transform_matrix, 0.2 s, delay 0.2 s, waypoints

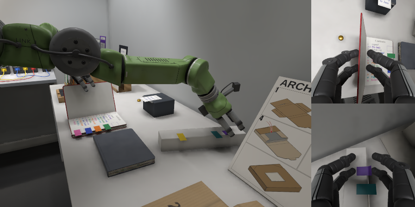R 775 -488 80, 58 -29 -76, -56 -82 -12, 33, tips 18 -23 147, 18 26 147, -18 26 147, -18 -25 147. L 544 74 137, 40 -36 -85, -24 -93 28, 15, tips 18 15 147, 18 -15 146, -18 -15 146, -18 15 146. Base. Camera 170 -738 379, 65 67 -35, 72 -69 2
right matrix: 0.588 -0.563 0.580 0.775 -0.496 -0.818 -0.291 -0.488 0.639 -0.116 -0.760 0.080; gripper: 0.033; thumb: 0.018 -0.023 0.147; index: 0.018 0.026 0.147; middle: -0.018 0.026 0.147; ring: -0.018 -0.025 0.147
left matrix: 0.884 -0.244 0.398 0.544 -0.096 -0.930 -0.356 0.074 0.457 0.276 -0.846 0.137; gripper: 0.015; thumb: 0.018 0.015 0.147; index: 0.018 -0.015 0.146; middle: -0.018 -0.015 0.146; ring: -0.018 0.015 0.146
base: 0.000 0.000 0.000

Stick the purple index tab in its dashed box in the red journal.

right matrix: 0.599 -0.565 0.568 0.772 -0.476 -0.821 -0.315 -0.493 0.644 -0.082 -0.760 0.079; gripper: 0.018; thumb: 0.018 -0.016 0.147; index: 0.018 0.017 0.147; middle: -0.018 0.016 0.147; ring: -0.018 -0.016 0.147
left matrix: 0.884 -0.244 0.398 0.544 -0.096 -0.930 -0.356 0.074 0.457 0.276 -0.845 0.137; ring: -0.018 0.015 0.147
